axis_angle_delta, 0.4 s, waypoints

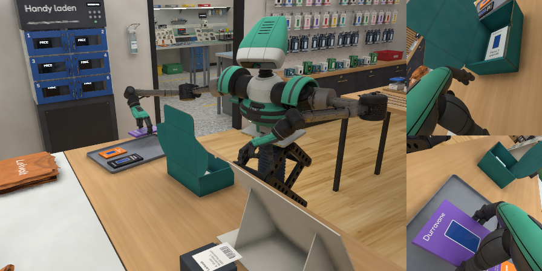R 445 -495 85, 0 2 -100, 0 100 2, 83, tips 15 -7 124, 23 91 126, 6 91 125, -10 42 56, -22 42 51. L 430 278 150, 18 -3 -98, -53 84 -12, 96, tips 15 12 123, 23 -106 124, 6 -106 125, -10 -40 66, -21 -39 60. Base. Camera 1337 1035 706, -61 -71 -35, -76 65 -2

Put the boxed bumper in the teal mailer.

right position: -0.4 11.2 1.0; rotation: -0.01 -0.01 -1.00 23.0; gripper: 6.9; thumb: 0.1 3.4 0.3; index: -0.1 -1.6 0.0; middle: -0.1 -1.8 -0.2; ring: 0.0 0.0 0.0; little: 0.1 -0.1 0.1
left position: 0.0 0.0 0.0; thumb: 0.0 0.0 0.0; index: 0.0 0.0 0.0; middle: 0.0 0.0 0.0; ring: 0.0 0.0 0.0; little: 0.0 0.0 0.0
base: 0.0 0.0 0.0
